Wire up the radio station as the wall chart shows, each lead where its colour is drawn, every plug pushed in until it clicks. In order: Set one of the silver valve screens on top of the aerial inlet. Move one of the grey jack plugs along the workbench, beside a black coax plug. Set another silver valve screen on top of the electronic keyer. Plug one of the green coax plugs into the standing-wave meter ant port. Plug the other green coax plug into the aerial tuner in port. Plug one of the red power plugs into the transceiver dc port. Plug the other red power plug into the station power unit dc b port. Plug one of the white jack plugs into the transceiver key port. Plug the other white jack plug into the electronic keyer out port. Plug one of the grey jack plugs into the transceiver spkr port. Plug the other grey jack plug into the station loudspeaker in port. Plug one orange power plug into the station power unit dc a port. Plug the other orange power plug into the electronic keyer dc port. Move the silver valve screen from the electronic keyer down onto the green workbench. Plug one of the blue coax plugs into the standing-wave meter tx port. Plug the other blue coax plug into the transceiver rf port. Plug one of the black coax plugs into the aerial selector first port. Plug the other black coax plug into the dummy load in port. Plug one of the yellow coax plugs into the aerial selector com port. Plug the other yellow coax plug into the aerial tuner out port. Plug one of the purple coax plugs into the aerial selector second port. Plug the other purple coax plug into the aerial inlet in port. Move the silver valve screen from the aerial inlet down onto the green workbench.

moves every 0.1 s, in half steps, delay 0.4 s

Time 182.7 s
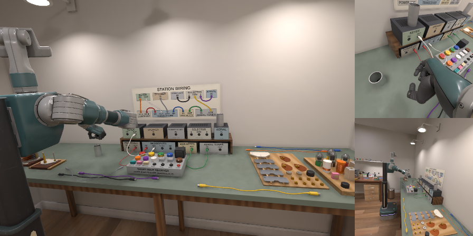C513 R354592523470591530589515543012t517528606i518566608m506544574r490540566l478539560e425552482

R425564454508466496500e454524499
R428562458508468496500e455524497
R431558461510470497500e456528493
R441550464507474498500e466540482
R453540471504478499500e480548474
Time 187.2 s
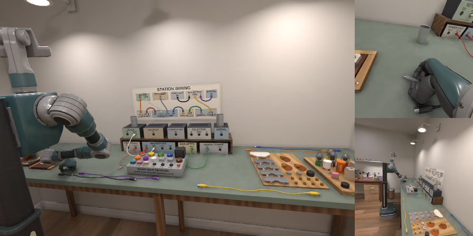C513 R308637506463589526559500581002t518533607i519557609m506544574r490540566l478539560e392585465

Rt502516491i503484490m500500497r500500497
Rt501512494i502487493m500500497r500500497l500500498
Rt501511495i502488494m500500497r500500497l500500498
Rt501512494i502487493m500500497l500500498
Rt502515492i502484491m500500497r500501497l500501498
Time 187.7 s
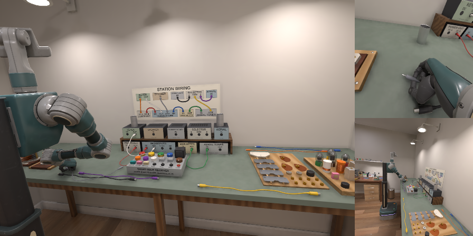C513 R308637507464589526559500581000t518536605i519555607m506544570r490540563l479539556e392585465

Rt502517490i502483488m500500497l500501498
R501494498t503520488i503480486m500501498
R501476498t503522485i504479484m500501498r500501499l500501499e505506493
R504452501499502502500t503522486l500501499e505512487
R509430503499506502500t502518489i503483488m500501498r500501498l500501498e506510489
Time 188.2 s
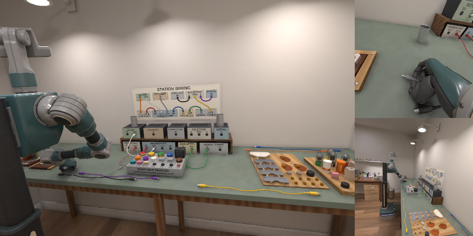C513 R308637507464589526559500581000t518535606i520556608m506544565r490540558l479540553e392585465

R516414508499510502500t502513493i503487492e506496506
R521402512497512501500t502511494i502489493r499501499l500501499e506482519
R526396516497512501500t502514492i503486491r499502500e508470532
R529394514497512503500t502517490i504484489m500500501e514448551
R533394516497512503500t502519488i504482487l501500501e518424568
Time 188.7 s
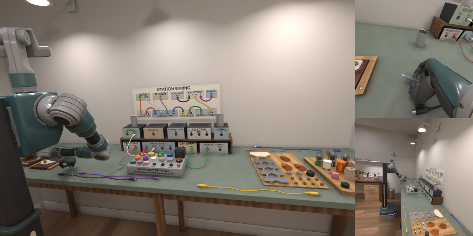C513 R310626507464589527561501579000t518535606i519555608m506545562r490542556l478542550e394586464

R535394516497512503500t503521486i505480485e522408571
R535394516497512503500t503523484i505478483e521400567
R535394516497512503500t504524483i506477482e521392560
R535394516496512501500t503524483e525380555
R536396517496512501500e528368548
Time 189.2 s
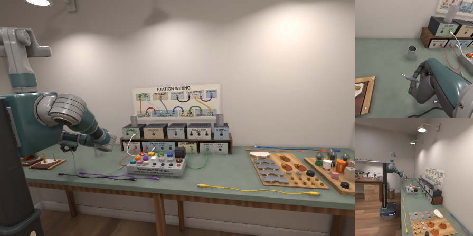C513 R316602511464589528568505573000t518535606i519555608m506546562r490543555l478542550e397576473

R537396515497514503500t503522485i505479484e530370536
R539396516498514506500t504524483i506477482e539380522
R541398515500514506500t503522485i505479484e543380511
R541398515502512507500t502518488i504482487m500500499r500500499l500500499
R542398513504512508500t501514492i503485491m500500498r500501498
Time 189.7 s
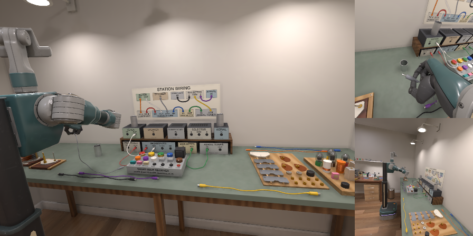C513 R326576516465589529575508565000t518536605i519555608m506546562r490543556l478542551e403548488

R544400513506514508500t501511494i502489493m500500499e552360478
R544400513509516510500r500500499e555330464
R550396509511516512500t502513493i502487492m500500501r500500501l500500501e556348450
R551402505509514512500t502512493i499488493e552386444
R557404505509514510500i500489493r500500501e552408442
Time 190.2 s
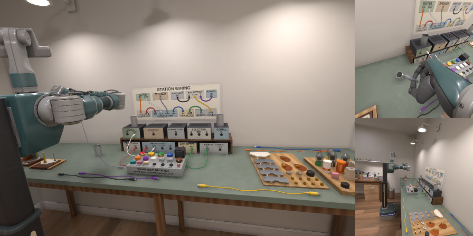C513 R336550521464587534582512556000t518536606i519555608m506546561r490544555l478542550e412522491

R564414499507514509500m500500501e555440447
R574436488506514508500e565454442
R586464479502514507500e573474443
R588506472499514504500e575504455
R587542471493512502500e573530467
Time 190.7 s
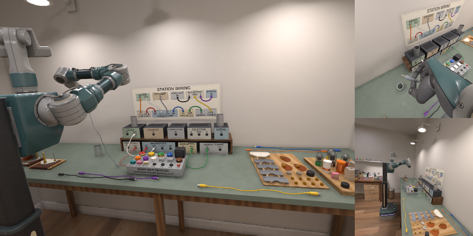C513 R350524524462580546587516546000t517535606i519555608m506546562r490544556l477542550e426487479

R580566477489512500500
R576574484487512500500t503514492i503486492
R574580490487512500500t503517490i504484490
R574578494487510500500t502514492i503486492
R577576499487510500500i503487492
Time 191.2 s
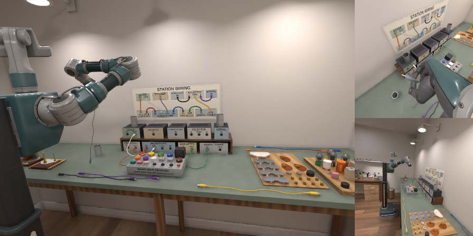C513 R371519519463578550591521535000t517535606i519555608m506546562r490544556l478542551e444484466

R577576504489512502500t501512493i502489493e550544460
R580574509489512502500e546544459
R579572511489512502500e541548462
R580570513490512503500i499489493e539556463
R581570516492512504500t504512493
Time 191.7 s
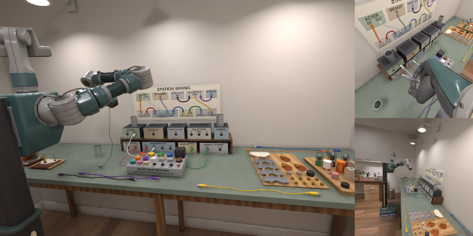C513 R392539517467583545594524524000t518535606i519555608m506546562r490544556l478542551e459497459

R581570518494512504500
R578572519495512502500
R577572521497514503500t502514492i503487492
R577572523499514504500t502517490i504484490
R575574522499514504500t502519488i504482488
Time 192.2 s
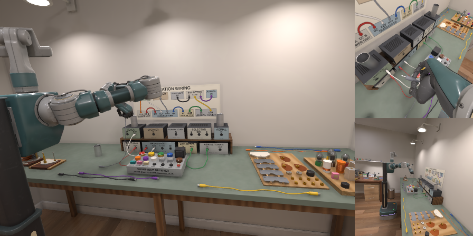C513 R413558521469586541595529512000t517535606i519555608m506546562r490544556l478542551e469509450

R572576523499514504500t503522486i505480486e507524487
R570576525501516504500t503524483i505478483
R567578526502516505500t503525482i505477482
R563584525501514504500i506477482
R560586523501514504500
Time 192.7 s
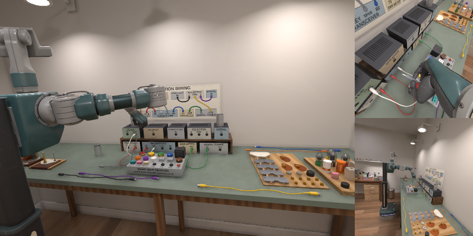C513 R433577527470586541594533500000t518535606i519555608m506546562r490544556l478542551e474519442

R551588524501514504500e488534521
R543590524501514504500e485534524
R533586520501514503500e482536528
R522578516501512503500e482534526
R511560512501508503500
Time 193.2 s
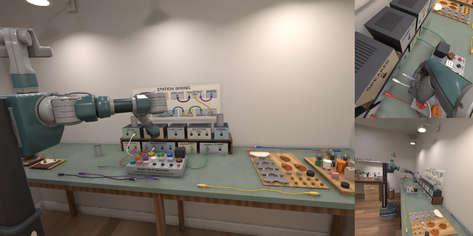C513 R451599534472585545592537487000t518536606i519555608m506546562r490544556l478542551e474527443

R504544508
R499522502t502522485i505479484
Rt502518488i504482487m500500499r500500499
Rt501514492i503486491l500500499
Rt501511494i502488493
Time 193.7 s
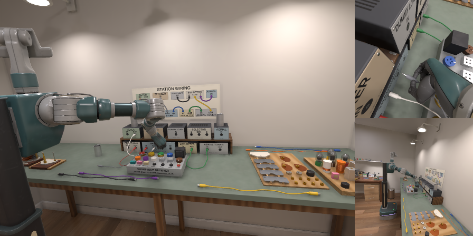C513 R459620539473584548589541478000t519536606i519555608m506546562r490544556l478542551e470535449

R498498499500502500500l501500500
Rm500500501
hold
hold
hold
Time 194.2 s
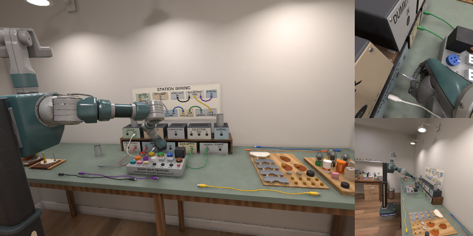C513 R459623540474584548588541478000t518535606i520555608m506546561r490543555l477542550e469536450

hold
hold
hold
R495516502491500501500
R495534507482502504500t503512492r500500501
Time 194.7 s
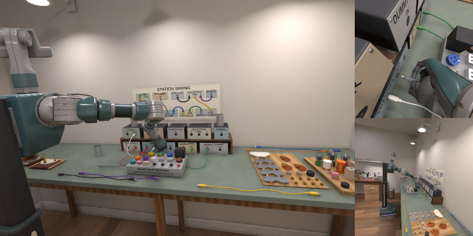C513 R459623540474584548588541477000t517535606i522555608m506546562r490543555l478542550e469537450

R495538515482502504500
R496528518489502502500
R499514515
R501504509498500499500
R500498506
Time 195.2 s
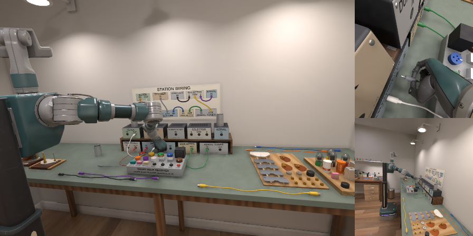C513 R459628541473587542587541473000t518535606i522555608m506546562r490543556l478542550e466538453

R498496506
R500494506t503514492i499487491
R499492508t504516490i500485489
Rt504519488i501483488
Rt505521486i503481486
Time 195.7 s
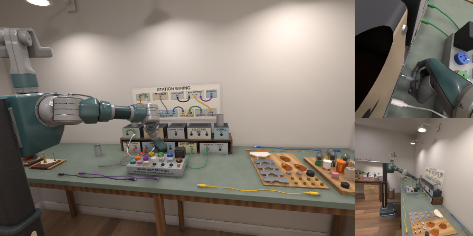C513 R459631544472588538587540471000t518535606i522555608m506546562r490543556l478542550e462541459

Rt505523484i504479484
Rt506525482i506478482
hold
hold
R501498498
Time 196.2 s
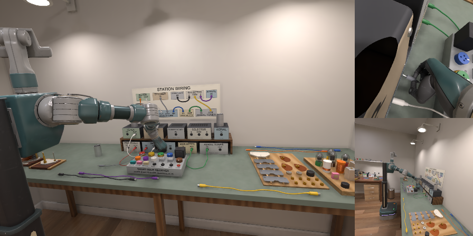C513 R459630544472588538587540471000t517535605i519555608m506546562r490543556l478542550e461541459

R501500492
R499498491
R498494495
R497492501t503521486i505481486r500500499
R499494504t502517489i504484489m500500498r500501498l500500499
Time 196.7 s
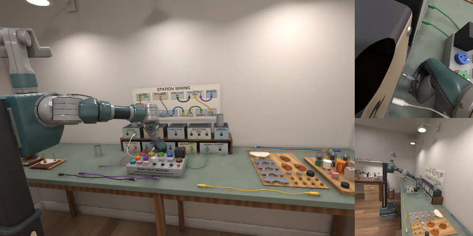C513 R459630544472588539587540471000t518536605i519555608m506546562r490543556l478542550e461541459

R498496506t501513493i503488493
R497494508t500514492i503487492m500500499
Rt501517490i504485490m500500501r500500501l500500501
Rt501519487i504482487
Rt502522485i505480485r500499501
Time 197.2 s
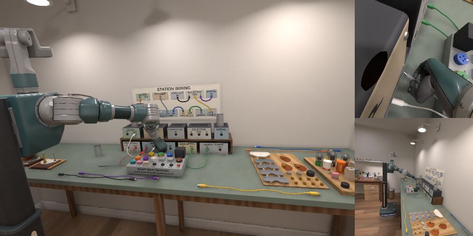C513 R459630544472588538587540471000t521536606i519555608m506546561r490544555l478542550e462541459

Rt502524483i505478483
R497496503502498501500t502525482i506478482
R496496494504492499500e508492490
R495498485507482498500
R494500481511472498500
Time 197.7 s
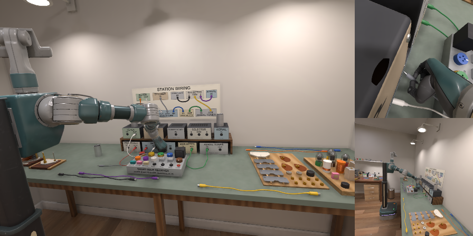C513 R459630544473588538587540471000t520535606i519555608m506546562r490543556l478542550e462541459

R497504480514466496500t501521486i505480485
R497502484514468496500t501517489i504484489m500500499r499501498l500500499
R495502490510476497500t500513492i503487492
R496502494504488499500t499511493i502489493r500501499
R497500497502496501500m500500501r500500501l501500501
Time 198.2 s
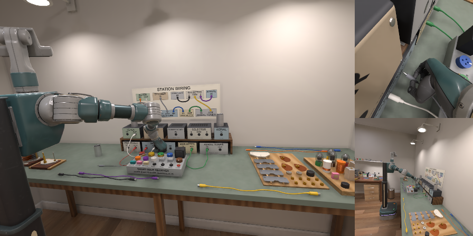C513 R458630542468586539590540486000t520536606i519555608m506546562r490543556l478542550e465540455

hold
hold
hold
R498498499
hold
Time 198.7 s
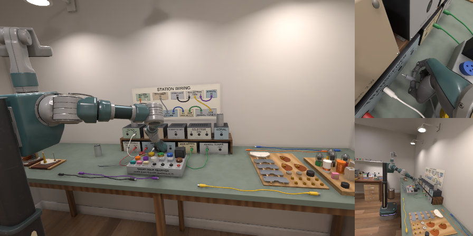C513 R458630541463584540592540501000t518535606i523555608m506546561r490544555l478542550e468540450

hold
Rt503512493i498489493
hold
hold
hold
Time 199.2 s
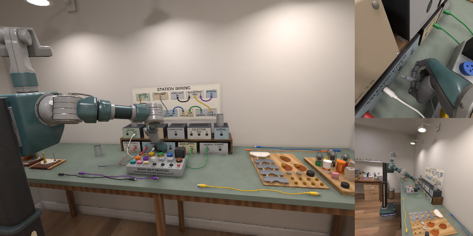C513 R458630541463584540592540501000t518535606i523555608m506546562r490544556l478542550e468540449

hold
hold
hold
hold
hold
R497498497
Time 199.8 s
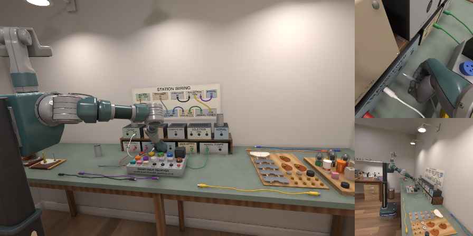C513 R458630541463584540592540501000t519535606i519555608m506546562r490544556l478542550e468540449

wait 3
Rt501511494i502490494
Rt500509496i501492496
Rt500507496i501493496
Rt500506497i501494497
Ri501495497
Rt500505497
Ri501496497
Rt500504498
Rt500505497i501494497m500499501r500499501l501499501
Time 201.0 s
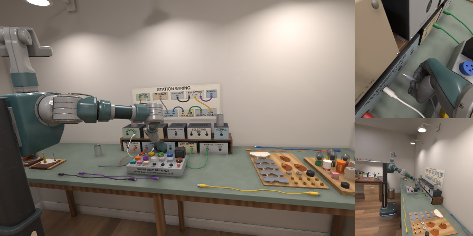C513 R458630540463584540592540501001t519535606i519555608m506546562r490544556l478542550e468540449

Rt501509495i502491495m500499502
Rt501512494i503488494m500499501
hold
Rt501513493i503488493r500500499
hold
hold
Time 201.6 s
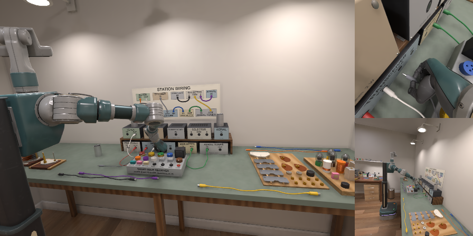C513 R458630540463584540592540501000t519535606i519556608m506545563r490543556l478542551e468540449

R501498503496508501500
R504500506494514500500
R503500510494516500500
R501500509496512501500
R499498508497506501500
R502498507
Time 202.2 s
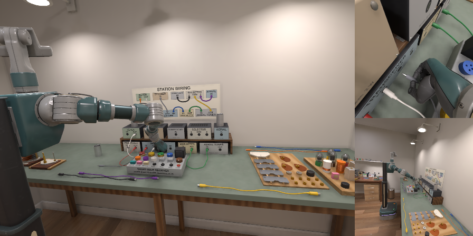C513 R458630541464585539592540498000t519535606i519555608m506544563r490543556l478541551e468540450

R500498506
R498498506
R498496506
R498494506
hold
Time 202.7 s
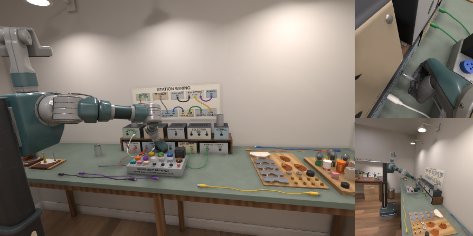C513 R460631543466586539591540490000t519535606i519555608m506544563r490543556l478541551e465541454

Rt500515492i503485491m500501499
Rt501518490i504483489
Rt501520487i504481486
R496496501t502522485i505479484
R496496501500500500500t503526481i506475479e497494508
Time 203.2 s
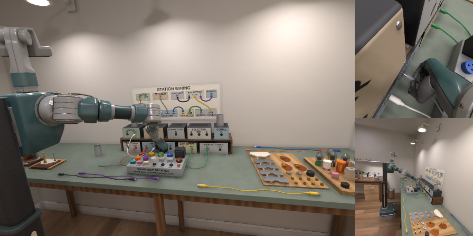C513 R460630545466586539591540490000t519535606i519555608m506544563r490543556l478541551e465541455

R497494501500506500500t503526480
R497492501500510500500i506474478
R496492505t503526480
R497492509
R498492512503500499500
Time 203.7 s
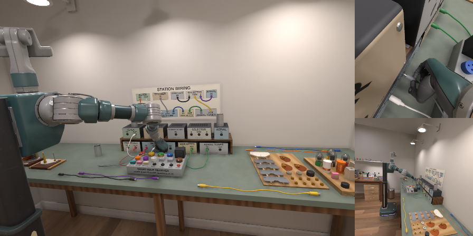C513 R460630545466586539591541489000t518536606i519556608m506545562r490543556l478541551e465540455

R498492512
R497492514
R496492518
R495490520
R497490520
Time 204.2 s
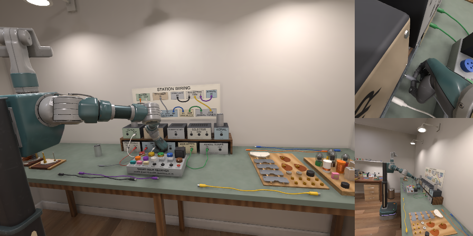C513 R460630546468586540590540485000t517537606i519556609m506545562r490543556l478541551e464540457

R496492518
hold
hold
R498496506t502514491i503484490
R500498500t500499500i500499500
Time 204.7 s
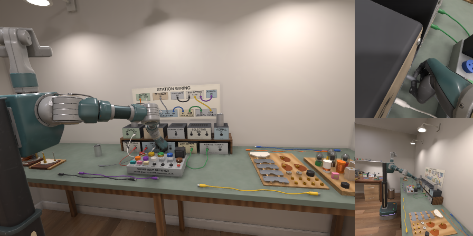C513 R460629547469586540590540485000t516537606i518556609m506545562r490543556l478541551e462541458

Ri500501500
Rt500499500i500502500
Rt500498500i500502500
Rt500497500i499502500
Rt501492501i499508499m500499504r500500503l500499502
Rt501494501i499508498m500499506r500499504l500498505
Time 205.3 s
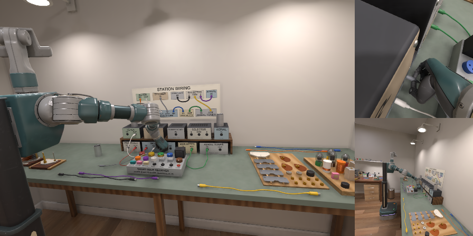C513 R461629548468585541590540485001t516535606i518557609m506545562r490543556l478541551e463541458

Rt501497500i500505498r500497505
Ri500500499m500500506r500498505
R499498496t500501500i500498500m500500505r500500504l501500502
R500498494m500499505r500501503
Rm500500502r500500502l500500502
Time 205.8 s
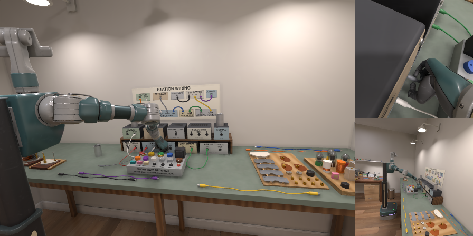C513 R460629548468585541590540486011t517528606i517565608m506544566r490542559l478540553e463541458

Rm500500502r500500502l500500502
hold
Rr500500501
R500486489501498498500t500499500i500501500
R502462469499492497500
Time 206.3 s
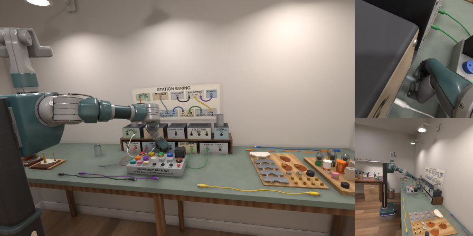C513 R461629547468585541590540486011t517529606i517565608m506544573r490541564l479539558e463540457

R502442448499482496500
R496434428501470492500
R487434417503462491500e550458412
R481436415503460491500e545456410
R470442417503460492500
R454450420503460492500
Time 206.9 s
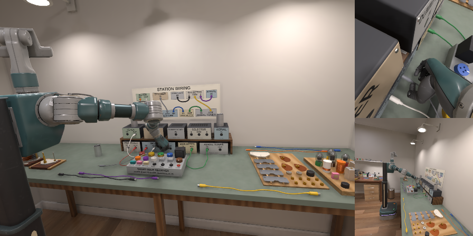C513 R461623542467586539592539491012t517528606i517566608m506544574r490541566l478539559e468536451

R435454431503462491500
R417464445505462491500
R403476462505460491500
R396488476506460494500
R393496485506460494500e494504523
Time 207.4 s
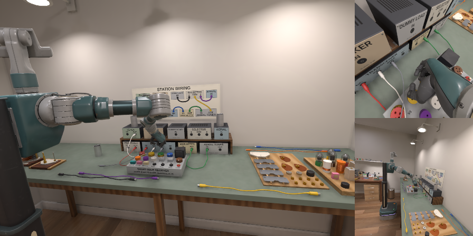C513 R456608521463588530592531524012t517528606i517566608m506544574r490541566l478539559e479527428

R391498491506460494500e491502537
R389498495508460494500e488502545
R389500495508462494500
R391500496508462494500
R389500495510460497500
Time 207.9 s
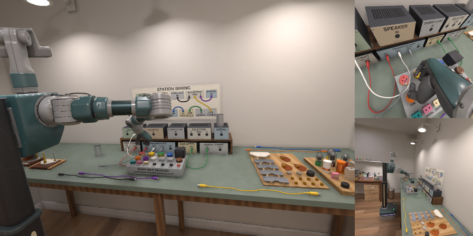C513 R432602511461589522580522555012t517528606i517566608m506544574r490541566l478539559e480527425

R391502496510460497500e476514555
R392506494510460497500e474516556
R394518494510460497500e468518561
R400534494511460500500
R418554497511462500500
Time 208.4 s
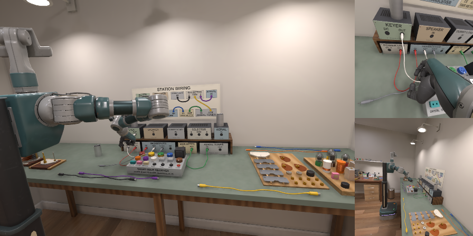C513 R405602510459590514557513581012t517528606i517566608m506544574r490541566l478539559e475530438

R442572496508464501500
R465574498508468501500e483540511
R484564498506476500500
R496542499504484499500
R499520497
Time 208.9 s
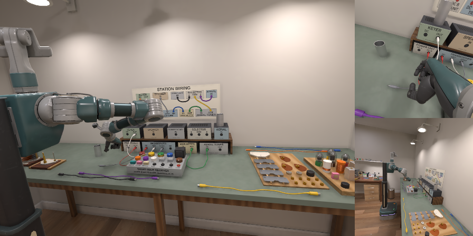C513 R379609509456590507525505597012t517528606i517566608m506544574r490541566l478539559e467537453

hold
hold
hold
hold
R498498499
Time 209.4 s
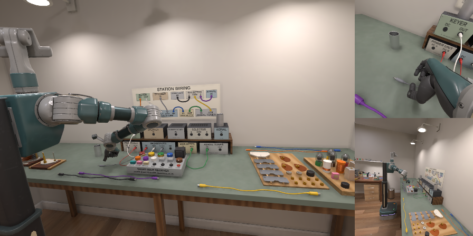C513 R375622508455589503507500600012t517528606i517566608m506544574r490541566l478539559e464544454

R497498503
hold
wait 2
R482514502501504503500
R467528503501508503500
R458540504500508500500
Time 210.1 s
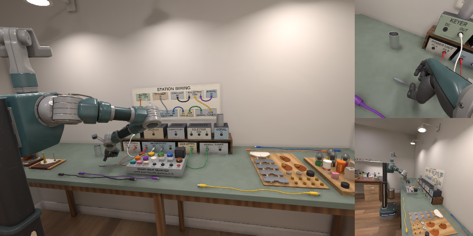C513 R375622509455589503507500600012t517528606i517566608m506544574r490541566l478539559e464544454

R462542506500508500500e465542520
R470542502502506501500e469538515
R480540502502504501500
R487532500
R492522499
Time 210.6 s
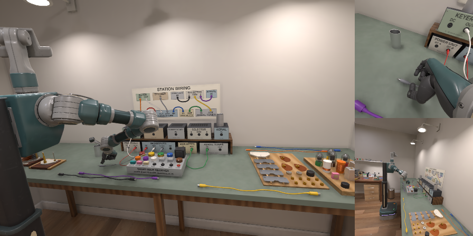C513 R369628510455589505511500599012t517528606i517566608m506544574r490541566l478539559e460550457

hold
hold
R498500499
R498500499
hold
